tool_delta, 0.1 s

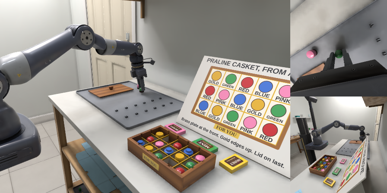R -17 353 1123, 16 98 8, 40 1 -92, 27. Base. Camera 393, 0 34 94, 100 -1 0

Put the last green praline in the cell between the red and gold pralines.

R499525471500500499497 B500500500
